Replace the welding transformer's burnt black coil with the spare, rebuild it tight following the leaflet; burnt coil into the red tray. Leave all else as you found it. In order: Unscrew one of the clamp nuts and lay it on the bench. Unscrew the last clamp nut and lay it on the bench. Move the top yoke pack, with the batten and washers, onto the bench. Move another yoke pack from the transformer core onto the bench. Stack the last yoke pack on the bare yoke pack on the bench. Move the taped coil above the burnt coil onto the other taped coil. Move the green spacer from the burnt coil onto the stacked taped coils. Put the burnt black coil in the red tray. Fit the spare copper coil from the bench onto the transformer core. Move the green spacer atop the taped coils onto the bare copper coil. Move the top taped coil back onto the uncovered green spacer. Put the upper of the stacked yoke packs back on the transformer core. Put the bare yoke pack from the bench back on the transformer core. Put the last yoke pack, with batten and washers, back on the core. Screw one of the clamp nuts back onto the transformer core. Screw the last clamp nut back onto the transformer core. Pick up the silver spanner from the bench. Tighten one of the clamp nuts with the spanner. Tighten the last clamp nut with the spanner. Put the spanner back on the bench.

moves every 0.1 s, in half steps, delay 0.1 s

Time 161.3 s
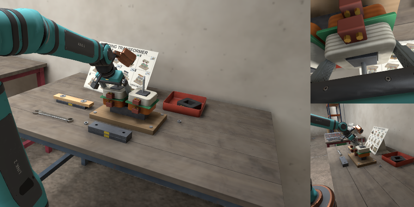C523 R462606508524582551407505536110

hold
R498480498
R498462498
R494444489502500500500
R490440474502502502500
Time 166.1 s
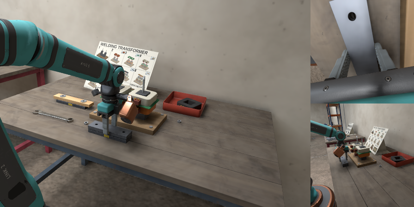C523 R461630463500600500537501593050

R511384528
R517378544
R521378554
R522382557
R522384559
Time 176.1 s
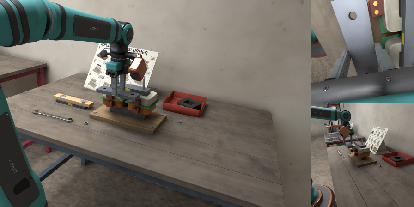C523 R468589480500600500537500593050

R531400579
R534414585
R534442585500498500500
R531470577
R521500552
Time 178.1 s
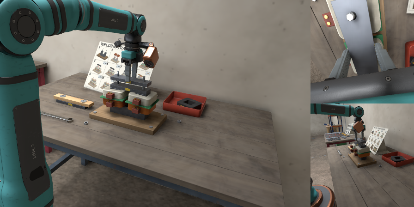C523 R477589502499600500537501593050

R500516498
R500504498
hold
hold
R498500498500500500518
hold
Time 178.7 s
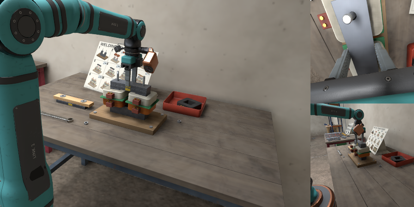C523 R477593502499600500537500593050

hold
hold
hold
R500482498
R498464498
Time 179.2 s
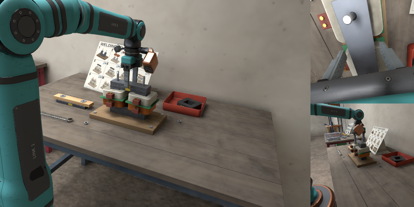C523 R477593502499600500536500593068

R489444502
R474438508498500500500
R446454521
R417478532
R389502543
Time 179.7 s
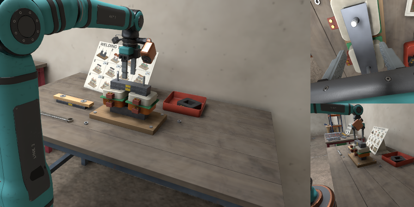C523 R471583505500600499537501593068

R374516549
R365528551502500500500
R365538551
R367546550
R372554548
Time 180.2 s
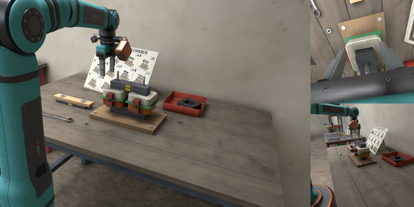C523 R446587515501600499537501593068

R374564547
R378570545
R381576544
R384578545502502502500
R391574540
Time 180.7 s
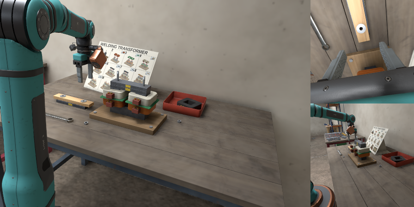C523 R419602526501600499537501593068

R404566536
R428550526
R450534518
R474518508
R489506502
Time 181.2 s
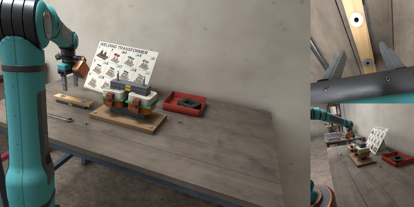C523 R399615533500600499538500593068

hold
hold
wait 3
R503496496
hold
hold
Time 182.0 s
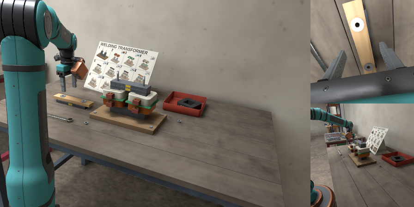C523 R398617534500600500537500593068

hold
R505508495
R512522492
R522544488500498498500
R527560486
R524570488
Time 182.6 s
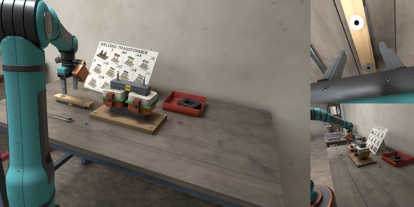C523 R399620533500600500537500593068

R516568493
R507554497
R501538496
R500518498
hold
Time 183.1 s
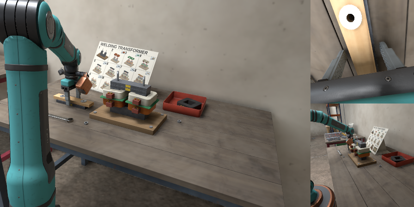C523 R403634532500600500537500593068

hold
R500498498500500500460
R500498498500500500460
R500498498500500500460
R500498498500500500490
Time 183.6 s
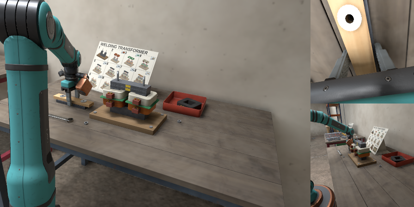C523 R403635532501600500537500593050

R500498498500500500490
R500498498500500500490
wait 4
R500484498
R500468498
R503438496
R509410494
R522384490
R535376484
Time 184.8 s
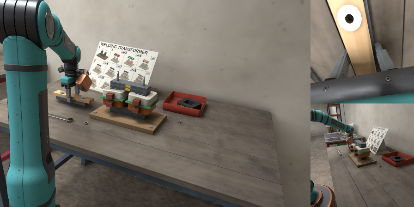C523 R403628532501600499537500593050

R542374481
R546378480
R548380480
R550380480
R557382478
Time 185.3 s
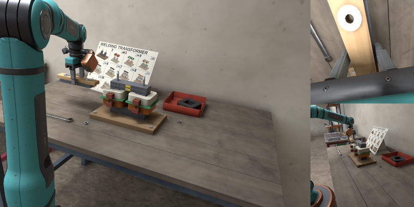C523 R413601528501600499537500593050

R561388474
R570396470
R579402467
R590414463
R598428461
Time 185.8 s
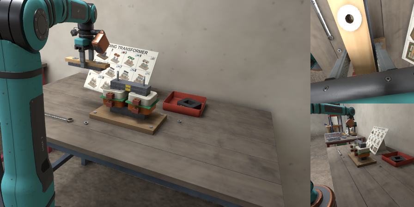C523 R428579522500600499536500593050

R605448456
R610464452
R614478453
R616488454
R616494452
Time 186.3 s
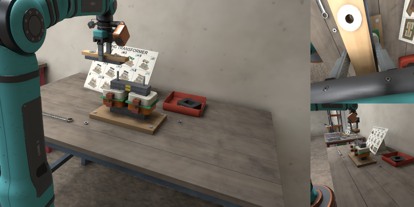C523 R451571513500600500536500593050

R614498451
R603504455
R588512463
R559522474
R533528486
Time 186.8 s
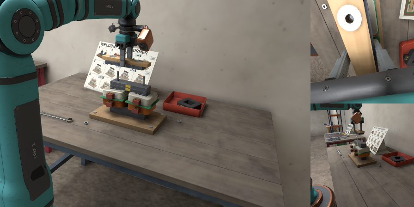C523 R473573504500600500536500593050

R511518494
hold
hold
hold
R500500498
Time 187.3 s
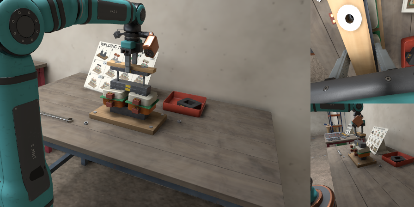C523 R477578502501600500537500593050

R500510498
R501518496
R501520496
R498522498
R498524498
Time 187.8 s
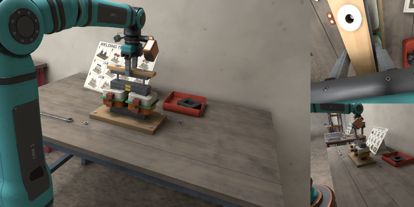C523 R477583502500600500537500593050

R498526498
R500524498
R500522498
R498516498
R498506498
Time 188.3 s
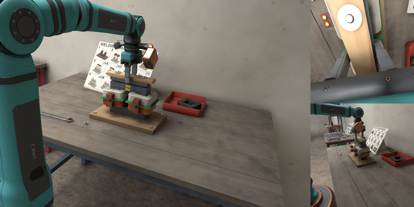C523 R477590502500600500537500593050

hold
hold
R500492498
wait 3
R498492498500500500518
R498500498
hold
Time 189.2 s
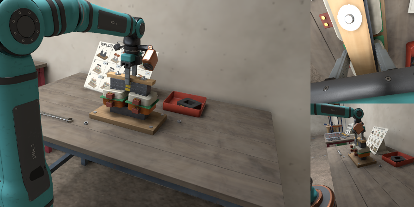C523 R477591502501600500537500593062

R500506500
hold
hold
hold
R498482498
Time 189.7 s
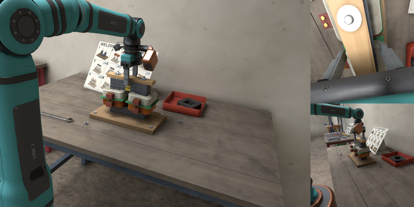C523 R477592502501600500537500593068

R498462498
R501432496500498500500
R509416497500494500500
R531420497500480500500
R557438498500462500500
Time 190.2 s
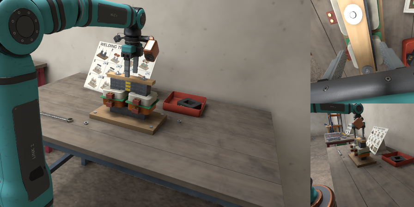C523 R478580502501600500535500594068

R594464498500438502500
R620482499500418502468
R635506497500402500500
R635526497500394500500
R627550496500390498500
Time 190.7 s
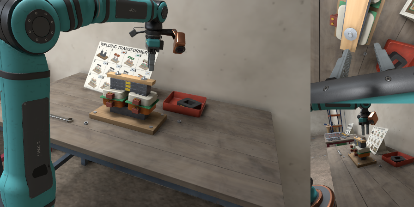C523 R501575502499600499479501598037

R618572497502388498500
R604596498502388498500
R590610498502392500500
R571624498500398498500
R561630499500406498500
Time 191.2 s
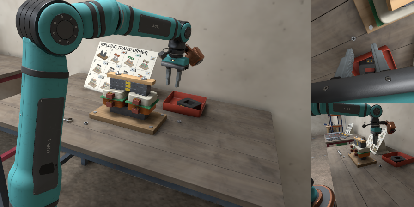C523 R527597502499600499409500541036

R549622499500416498500
R543608497502426500500
R531578497502444500500
R519554497502462500500
R508526499500480498500
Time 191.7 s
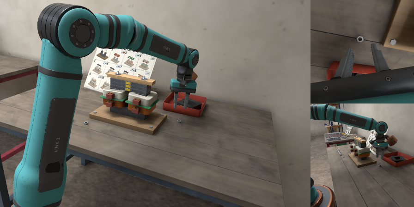C523 R536619502499600500401499489036

hold
R500500500
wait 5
R496498499
hold
hold
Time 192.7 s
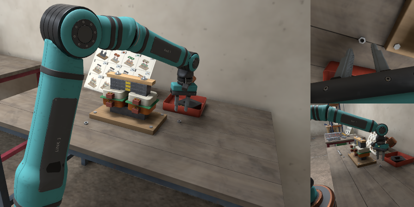C523 R537621502500600500401500486036

hold
R498514500
R500532500
R500556500
R500566500502502500500
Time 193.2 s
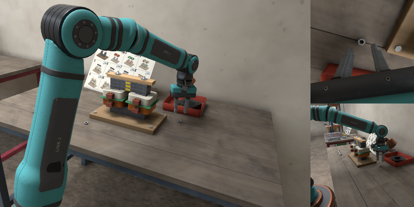C523 R536624502500600500401500486036

R498562498
R498546498
R498524498
R498508500500500500477
hold
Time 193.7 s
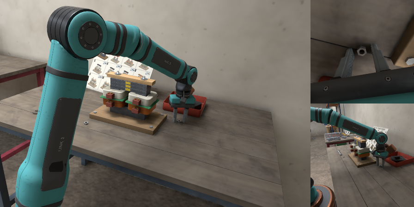C523 R537636502500600500401500487036

hold
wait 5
R498498498500500500496
hold
hold
R498480500
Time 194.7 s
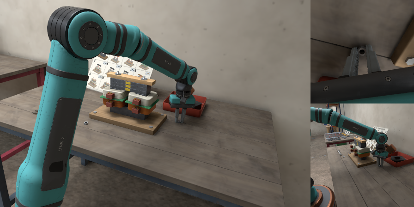C523 R537636502500600500401500486017

R496460499500494498500
R488428498500474498500
R474406495500450500500
R460384495500422500500
R452372496500404500500
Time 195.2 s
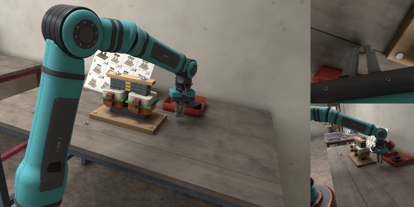C523 R534623502500600500405500468017

R448366493500392500500
R446366493500390502500
R441368492498386502500
R432372492498384502500
R422382490498380500500
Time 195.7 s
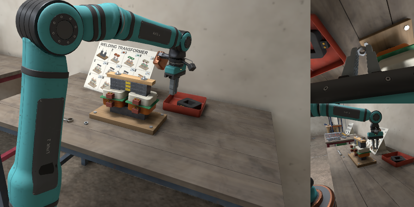C523 R524597501500600501453501412017

R415396487500378502500
R403420487500376502500
R395442485500380502500
R397472486498396500500
R409494488498418500500
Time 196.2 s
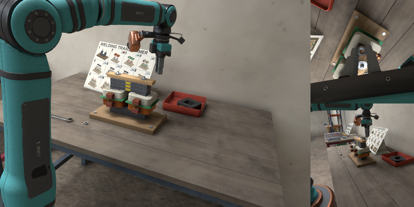C523 R505576498500600500545500410017

R439518491498450502500
R466526496500474502500
R488522498
hold
R498500498
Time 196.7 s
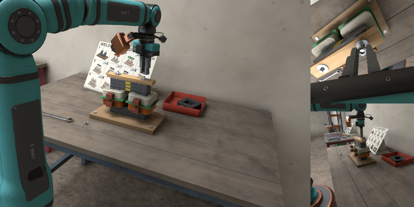C523 R492578497500600500576500435017

R498498498500500500500
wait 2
R499504496
R499512496
R499516496
R500514498
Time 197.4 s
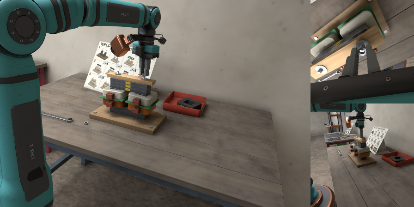C523 R491580496500600500576500435017

hold
R500502498
hold
hold
R498500498500544500500
R498500498500590500500
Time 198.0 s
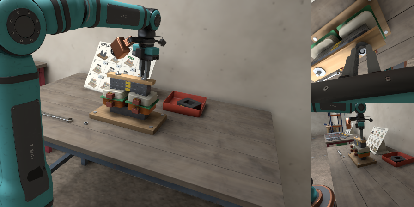C523 R492582496500600500576500435017

R498500498500624500500
R498500498500628500500
R498500498500628500500
R499500496500630498500
R501500496500630498500
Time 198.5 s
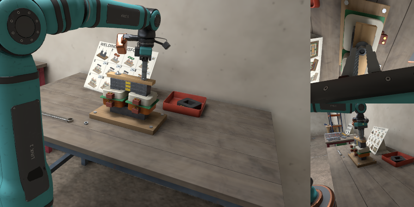C523 R492582496500600500494500400017

R499500496500630498500
R499500496500630500500
R499500496500630500500
R499500496500630500500
R499500496498630500500
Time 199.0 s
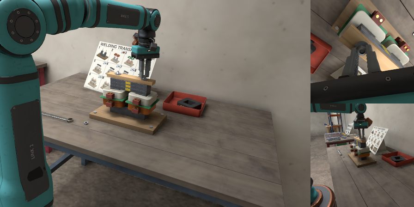C523 R492582497500600500412500452017

R499500494498630500500
R499500494498630500500
R499500494498630500500
R497500495498630500500
R497500495498630500500
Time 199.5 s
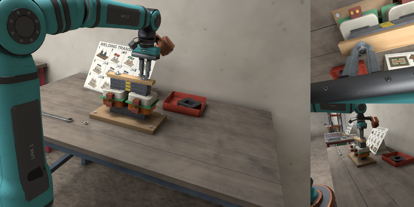C523 R492582497499600500418499558017

R497500495498630500500
R497500495498630500500
R497500495498630500500
R497500495498630502500
R497500495498630502500
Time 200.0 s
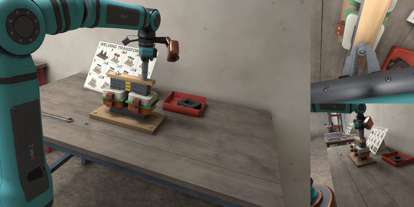C523 R492582496500600501505499600017

R497500495498630502500
R497498495498630502500
R496498497498630502500
R496498497498630502500
R496500497500628502500
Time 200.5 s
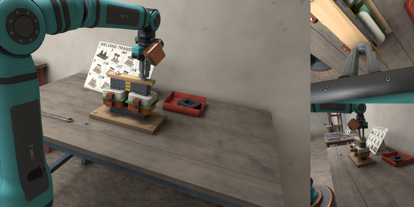C523 R492582496500600500582500557017

R496500497500628502500
R496500497500628502500
R498498498500602502500
R498498498500558502500
R498498498500520502500
